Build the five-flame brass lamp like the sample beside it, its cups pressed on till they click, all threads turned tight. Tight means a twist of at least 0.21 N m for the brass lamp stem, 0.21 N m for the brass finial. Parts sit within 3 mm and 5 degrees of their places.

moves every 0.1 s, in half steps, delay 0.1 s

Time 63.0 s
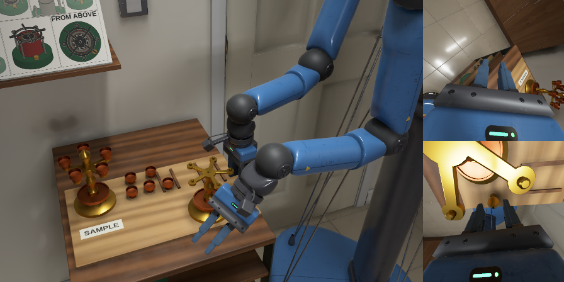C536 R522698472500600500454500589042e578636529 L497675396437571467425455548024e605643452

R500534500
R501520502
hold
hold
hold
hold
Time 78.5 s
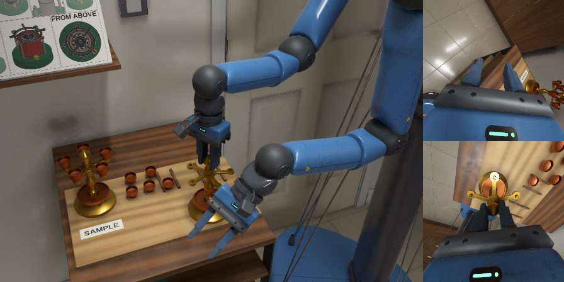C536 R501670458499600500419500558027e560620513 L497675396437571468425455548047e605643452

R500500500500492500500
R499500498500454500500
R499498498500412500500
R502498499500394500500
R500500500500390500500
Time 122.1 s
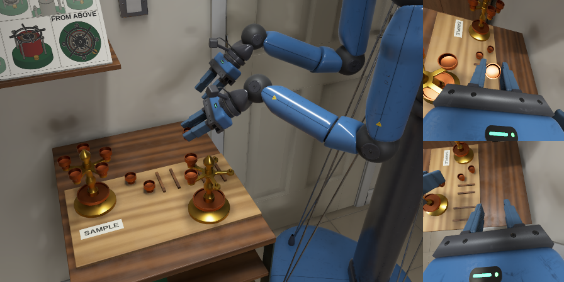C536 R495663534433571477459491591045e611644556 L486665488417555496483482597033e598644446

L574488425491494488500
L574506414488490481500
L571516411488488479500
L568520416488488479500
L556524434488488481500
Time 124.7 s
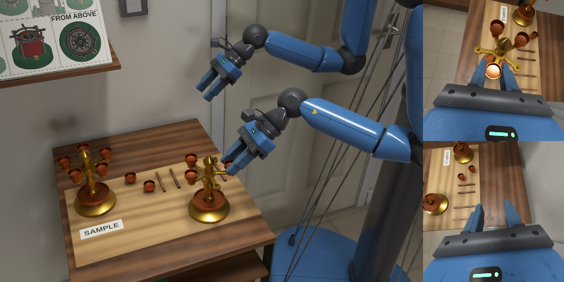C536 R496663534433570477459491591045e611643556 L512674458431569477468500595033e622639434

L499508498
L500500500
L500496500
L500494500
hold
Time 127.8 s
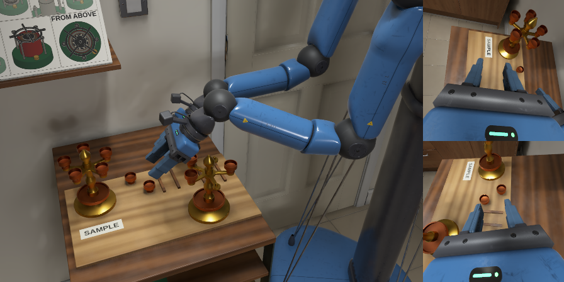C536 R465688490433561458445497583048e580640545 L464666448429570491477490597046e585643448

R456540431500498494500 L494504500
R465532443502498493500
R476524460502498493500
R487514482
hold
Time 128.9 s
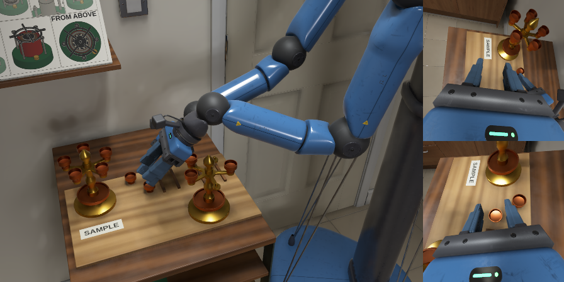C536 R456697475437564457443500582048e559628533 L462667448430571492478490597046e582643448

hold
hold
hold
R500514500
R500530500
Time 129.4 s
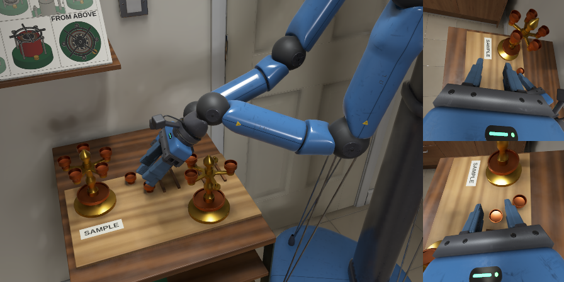C536 R455698475437564457443500582048e558628532 L462667448430571492478490597046e582643448

R500532500
R500526500
R500514500
hold
hold
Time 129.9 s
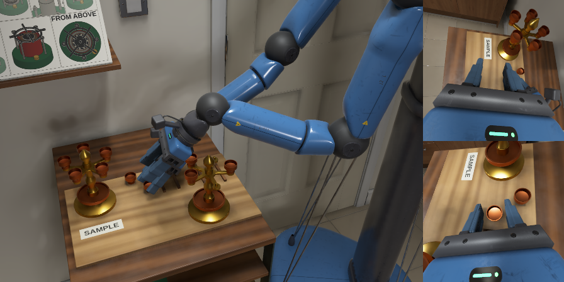C536 R455704475437564457443500582048e553623530 L462668448430571492478490597046e582643448

hold
R500500500500500500460
R500500500500500500460
R500500500500500500460
hold
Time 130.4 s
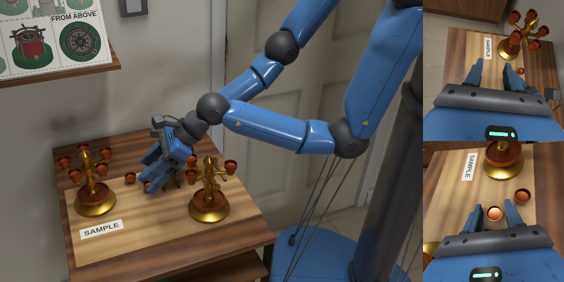C536 R455704475437564457443500582048e553623530 L462667448430571492478490597046e582643448

R500498500500500500460
R500498500500500500490
R501500502500500500490
R501500502500500500490
hold
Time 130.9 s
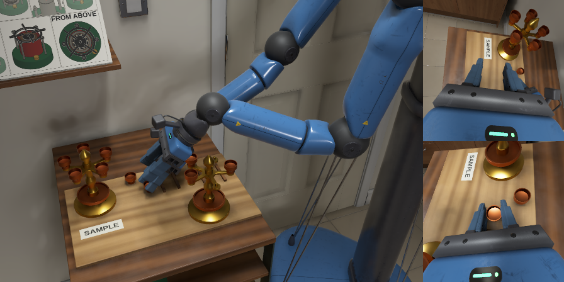C536 R455704475437564457443500582032e553623530 L462667448430571492478490597046e582643448

hold
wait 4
R507478502498500505500
R514456508494500511500
R523444515492498514500
R531432520492496514500
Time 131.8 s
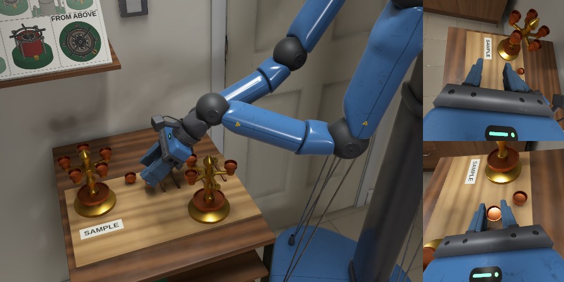C536 R457698476434560455443499582032e560629533 L462668448430571492478490597046e582643448

R540422525492496514500
R544414530492496514500
R550412530494494513500
R562416517497490508500
R577428500501484502500
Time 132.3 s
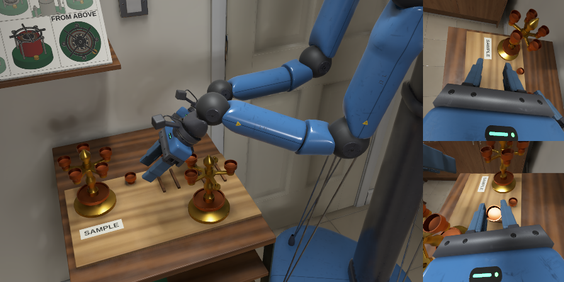C536 R470676483430549449439497580032e582640545 L462667448430571492478490597046e582643448

R588448477504476494500
R593470458508470488500
R592484450511468485500
R590494449511468485500
R573504457510474488500
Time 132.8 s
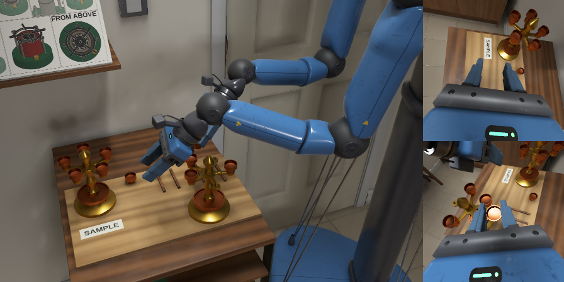C536 R494666475448558438422498563032e593643549 L462667448430571492478490597046e582643448

R552514469507480491500
R528512485504488494500
hold
R502500499 L500500500
hold
hold
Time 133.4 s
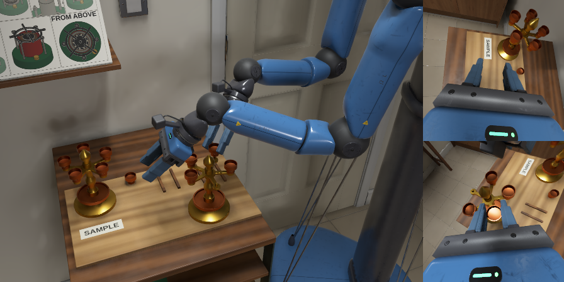C536 R503668469460564435415500553032e594643549 L462667448430571492478490597046e582643448

R499502498
R499504498
R500506500
R500508500
R500512500
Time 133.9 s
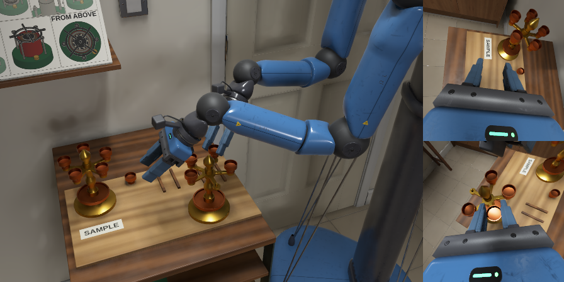C536 R503669469460564435415500553032e594643549 L462668448430571492478490597046e582643448

R500516500
R500520500
R502522499
R501532497
R501540497
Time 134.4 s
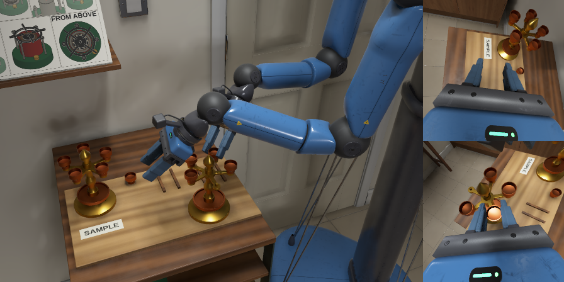C536 R503671469458563434415499553032e595643549 L463667448429570491478490597046e582642448

R501542497
hold
hold
hold
R501534497
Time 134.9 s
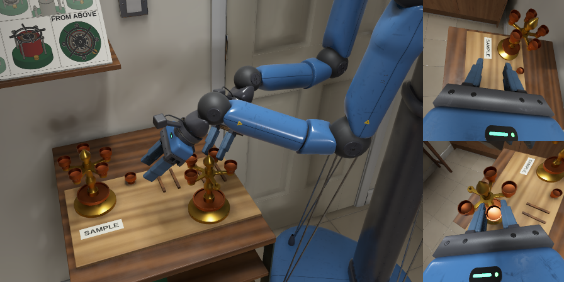C536 R503673469458562433415499553032e595643549 L463667448429570491478490597046e582642448

hold
R501532497
R501522497
R502510499
R502502499
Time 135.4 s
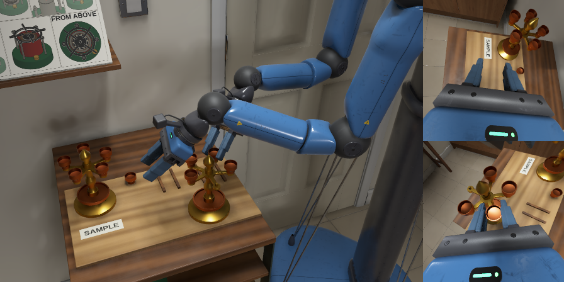C536 R503673469458562434415499553032e595643549 L463667448430570491478490597046e582643448

R502496499
R502494499
hold
hold
hold
R500494500500498500513
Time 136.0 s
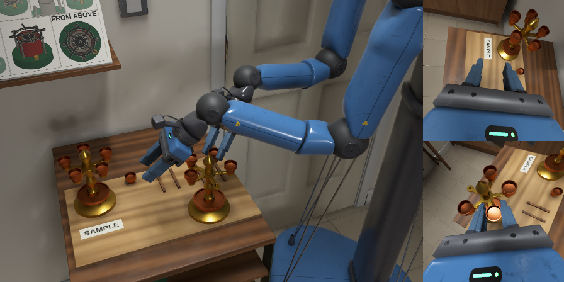C536 R503673469459564435415500553032e595643549 L462667448430571492478490597046e582643448

hold
hold
R503494501
hold
hold
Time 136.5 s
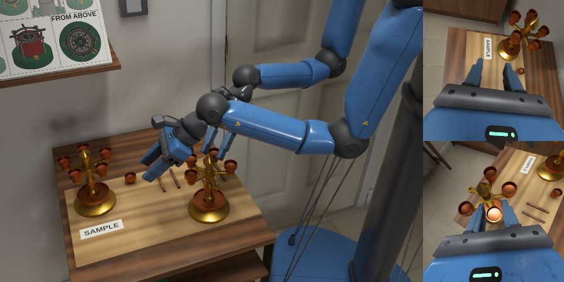C536 R503672469460564435415499552044e594643549 L462667448430571492478490597046e582642448

hold
hold
hold
hold
hold
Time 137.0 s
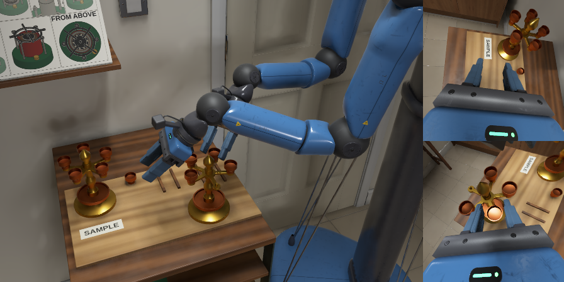C536 R503672469460564435415500552045e595643549 L462668448430571492478490597046e582643448

hold
R507478512500502500500 L484510519499504503500
R513458527503502503500 L466522541496510506500
R520454548506502504500 L455532556494514507500
R530456568508504505500 L450538564494516507500
R537462580511506506500 L453546567495516504500
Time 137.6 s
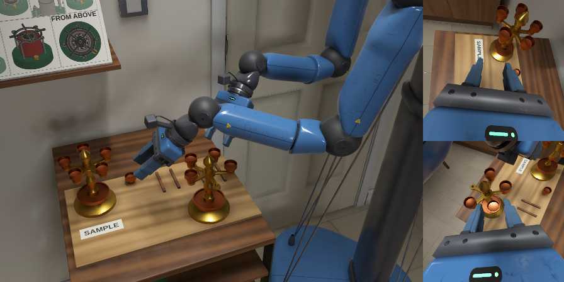C536 R507664477457565437416496554045e598643551 L454673457427568495486493599046e578642450

R540466583513508506500 L460550569495516504500
R541466585513508506500 L466554567496516501500
R540468581512508504500 L469556565495516498500
R531474565511508502500 L474558566495516493500
R520482548509508501500 L476558565495516493500
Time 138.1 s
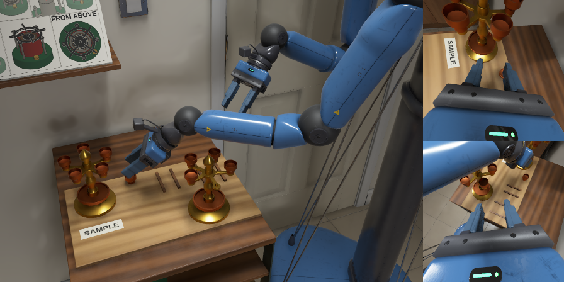C536 R518654499450569449420486558045e614643559 L444688476426567503501498600046e566638455

R510492526 L479548551496512495500
L486532535498508494500
L494516517
L500504506499502498500
R502498499
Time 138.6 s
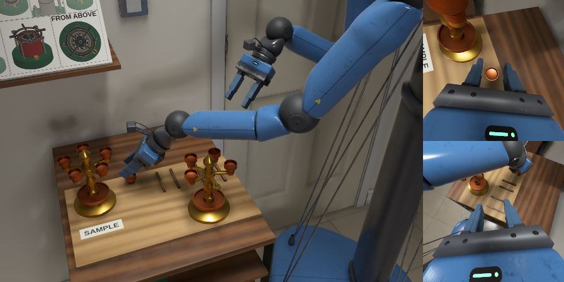C536 R520653504448571452422484560045e618643560 L440698486430571507509500600046e555633460

hold
hold
R500500500
L500508500
L500524500
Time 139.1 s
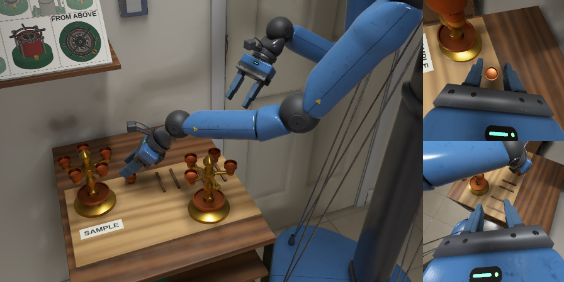C536 R520652504448571452422484560045e618643560 L440697486430571507510500600046e555633460

L500530500
L502530499
L502522499
hold
hold
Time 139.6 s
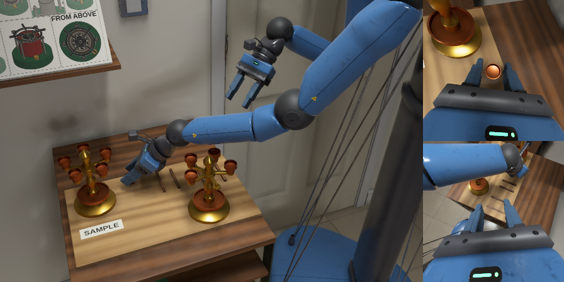C536 R520652504448571452422484560045e618643560 L440705486430571507510500600046e552631461

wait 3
L501500502500500500460
L501500502500500500460
L500500500500500500460
hold
L500498500500500500463
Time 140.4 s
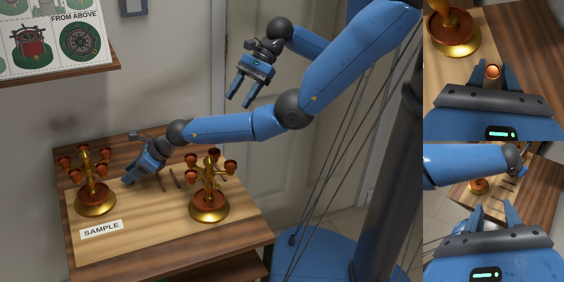C536 R520652504448571452422484560045e618643560 L440705486430571507510500600034e552631461

L500498500
hold
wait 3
L507472495503500507500
L512440491505498513500
L520416486505498519500
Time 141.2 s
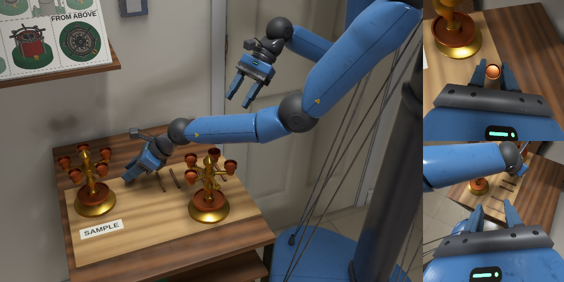C536 R520653504449571452422484560045e618643560 L441701486427568508510499600033e554633460

R502498499501500502500 L527402481505498524500
L531398480507496523500
L530398478507496523500
L532400477506496521500
L536402476505496518500
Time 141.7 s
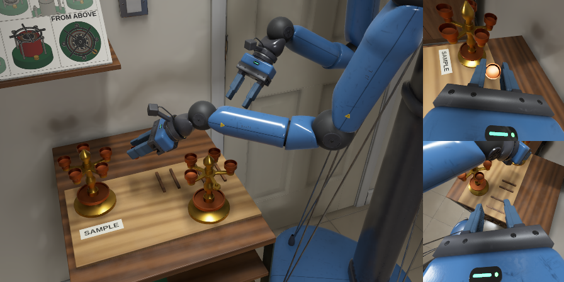C536 R520652504448571452422483560045e618643561 L449674480415552509507495600033e574641454

L547414467503494514500
L563434457503492507500
L577460449500492500500
L586484444499490492500
L589500440497488486500
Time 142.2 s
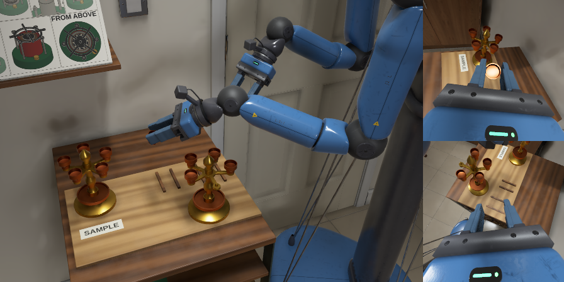C536 R520652504448571452422483560045e618643561 L463656471411546505503494600033e592644449

R500500500 L590506440496488484500
L590514440497488482500
L590520440498486479500
L589532442497486475500
L584542446497486475500
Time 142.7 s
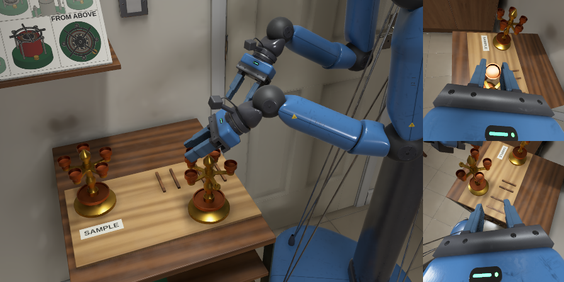C536 R520652504448571452422483560045e618643561 L491659453421561494489497599033e612642445

L563544459498488479500
L539542474499492485500
L518526487499496492500
L505508496
hold
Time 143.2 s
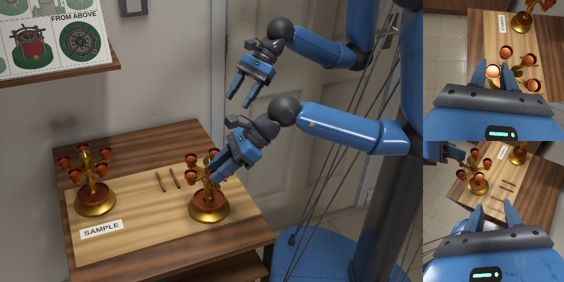C536 R520652504448571452422483560045e618643561 L503668445430571487482500598033e622640445

hold
L501502502
L503504501
L503506501
L500508500
L500512500
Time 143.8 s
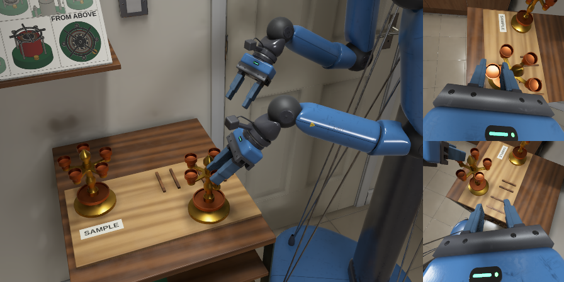C536 R520652504448571452422483560045e618643561 L503669445430571487482500598033e623640445

L500516500
L500522500
L498524501
L496532501
L496542500
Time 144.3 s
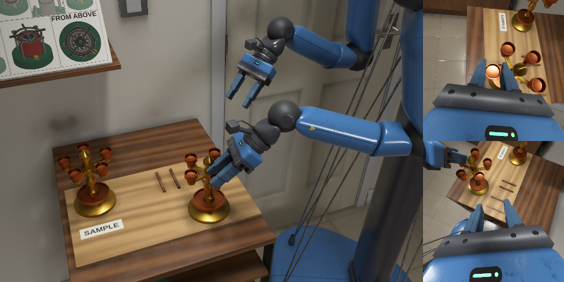C536 R520652504448570452422483560045e618642561 L503672445429569487482500598033e623639445

L496542500
hold
hold
L498524501
L500512500
